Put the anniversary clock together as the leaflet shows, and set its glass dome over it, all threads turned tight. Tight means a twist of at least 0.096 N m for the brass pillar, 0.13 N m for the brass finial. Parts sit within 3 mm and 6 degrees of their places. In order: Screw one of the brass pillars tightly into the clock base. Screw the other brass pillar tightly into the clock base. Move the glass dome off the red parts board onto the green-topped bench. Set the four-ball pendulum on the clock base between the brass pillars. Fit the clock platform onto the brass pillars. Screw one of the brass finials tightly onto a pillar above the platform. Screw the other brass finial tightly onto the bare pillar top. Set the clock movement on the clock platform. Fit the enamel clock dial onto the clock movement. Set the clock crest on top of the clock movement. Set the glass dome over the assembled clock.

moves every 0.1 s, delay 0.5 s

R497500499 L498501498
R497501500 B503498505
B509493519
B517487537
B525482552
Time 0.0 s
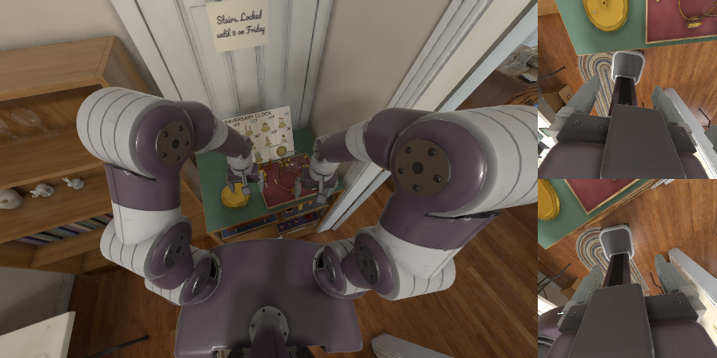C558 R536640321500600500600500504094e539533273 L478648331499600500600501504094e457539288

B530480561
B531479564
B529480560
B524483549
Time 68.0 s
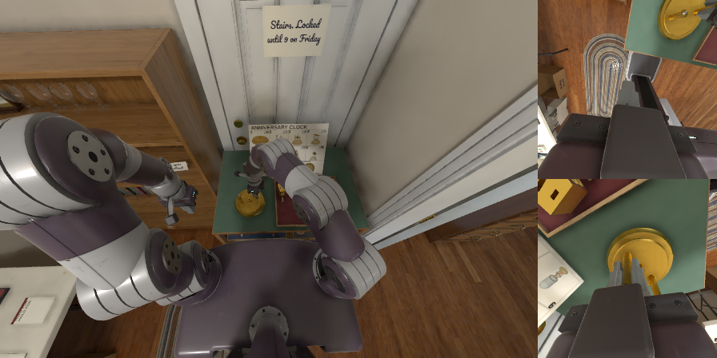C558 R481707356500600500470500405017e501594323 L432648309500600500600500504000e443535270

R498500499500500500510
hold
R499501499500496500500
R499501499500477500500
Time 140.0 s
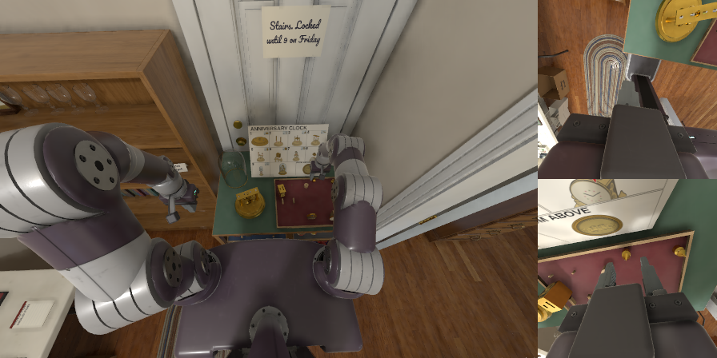C559 R563713385500600500600500504046e554603336 L433648310500600500600500504000e444536268

hold
R499499498
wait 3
R497506498499500500483
R496512499
R497517499
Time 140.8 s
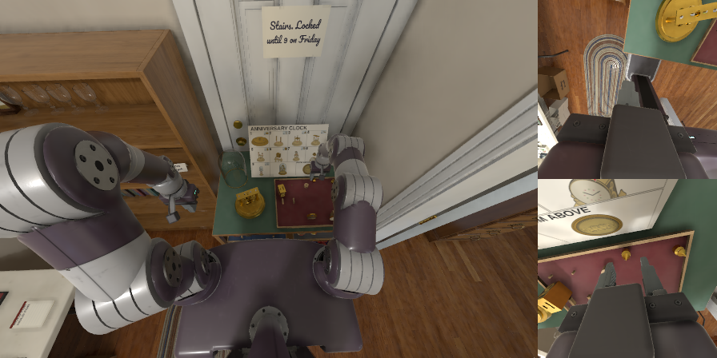C559 R563712385500600500600500503046e554603336 L433648310500600500600500504000e444536268

R499519498
R499516498
R499510498
R498504497
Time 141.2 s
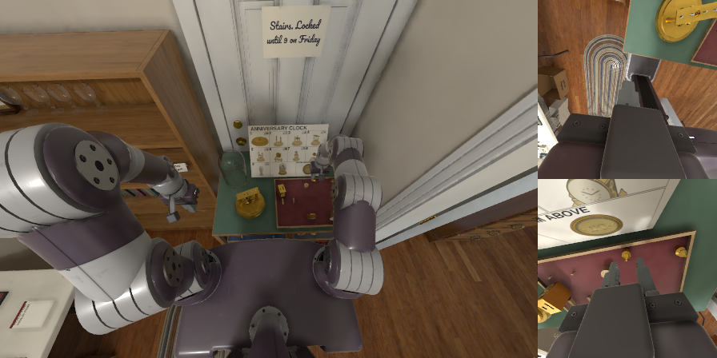C559 R562714385500600499600500503029e554604336 L433648310500600500600500504000e444536268

hold
hold
R499500498500500500479
hold
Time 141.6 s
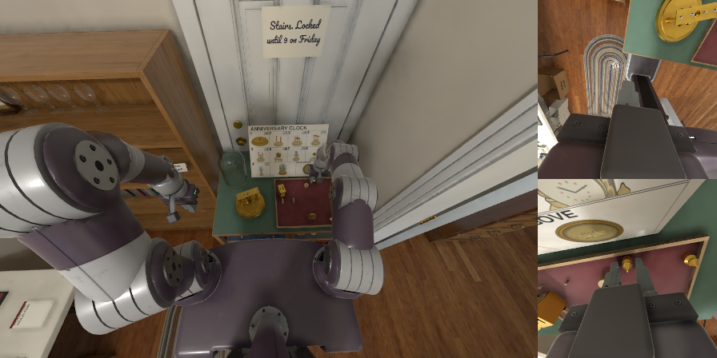C559 R562721385500600499600500503029e554612336 L433648310500600500600500504000e444536268

hold
R499499498
hold
hold
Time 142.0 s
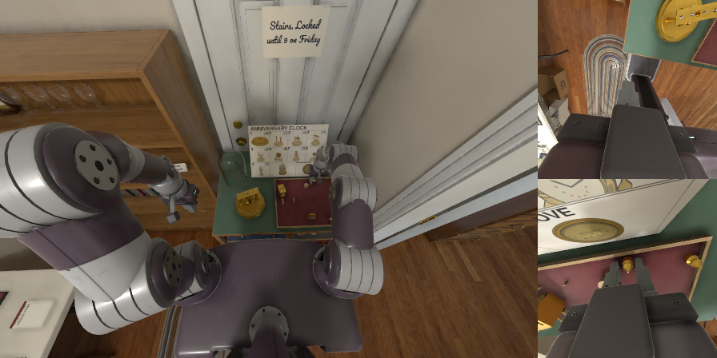C559 R562722385500600499600500503025e554613337 L433648310500600500600500504000e444536268

hold
R499491498
R497481498500499500500
R488471495500494500500
R477466490500488500500
R463469485500481499500
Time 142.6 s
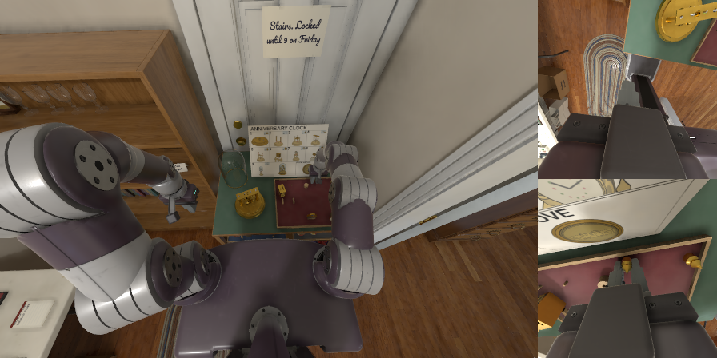C559 R562722385500600499600500503017e554613336 L433648310500600500600500504000e444536268

R452476481499475499500
R446481479499471500500
R445482479499471501500
R446482479499471500500
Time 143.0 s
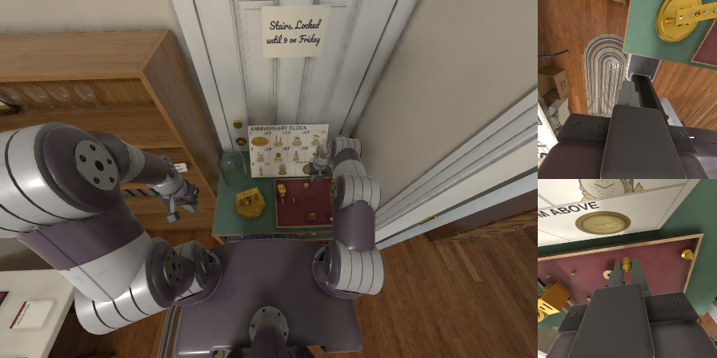C559 R558711383500600500599500512017e551601335 L433648310500600500600500504000e443536268

R446481479499471500500
R446481479499471500500
R445481479499471501500
R445482479499471501500
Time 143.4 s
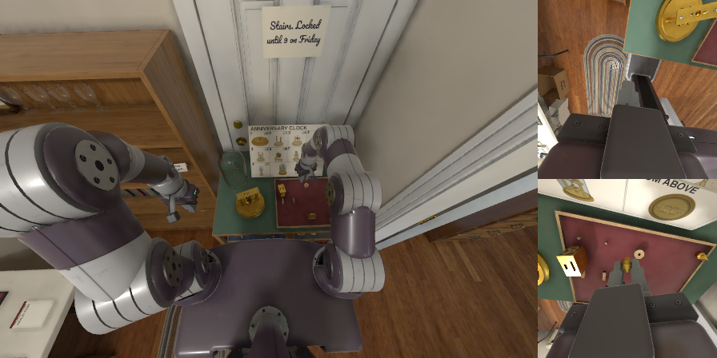C559 R540703376501600500589499545017e541591333 L433648310500600500600500504000e444537269

R445482479500471500500
R445482479500470500500
R445482479499470500500
R445481480499471501500
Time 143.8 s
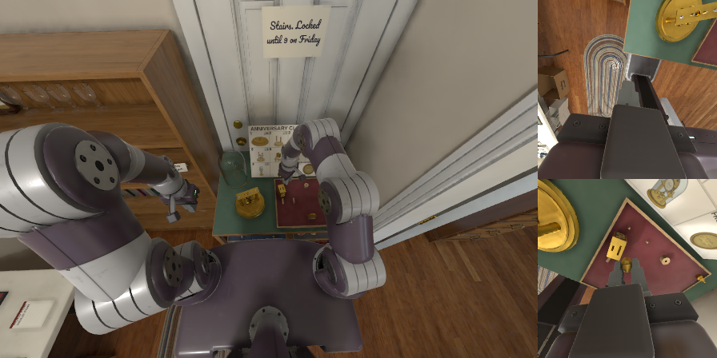C559 R518694367501600500563499578017e527581327 L433648310500600500600500504000e444536268

R445482480499471501500
R445483480499471500500
R446486480500471500500
R456502483500476501500
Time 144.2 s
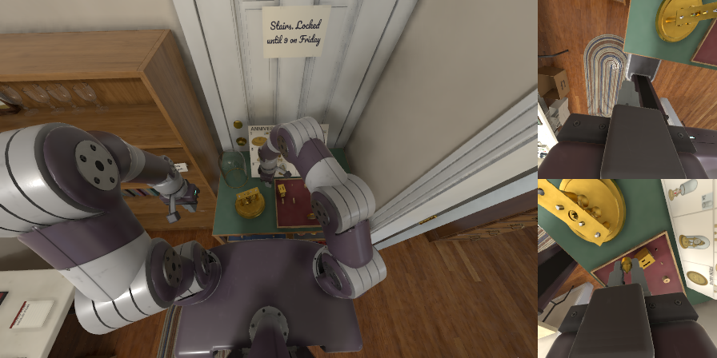C559 R496686358501600501524499597017e514575320 L433648310500600500600500504000e444536269

R467518488500483501500
R481524493
R492520497500497500500
R498512499
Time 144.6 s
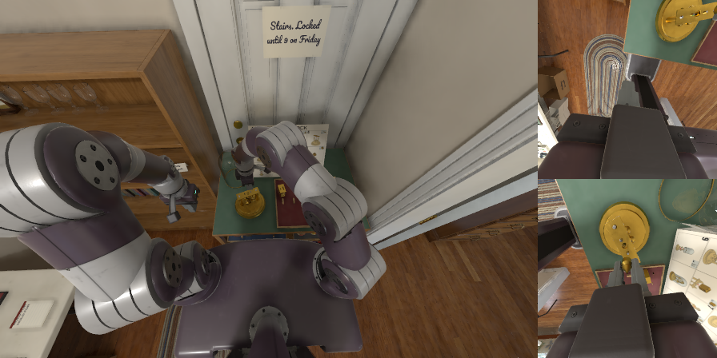C559 R473678350501600500482500598017e503572312 L433648311500600500600500504000e444537269

R499505499
hold
R498501498
hold
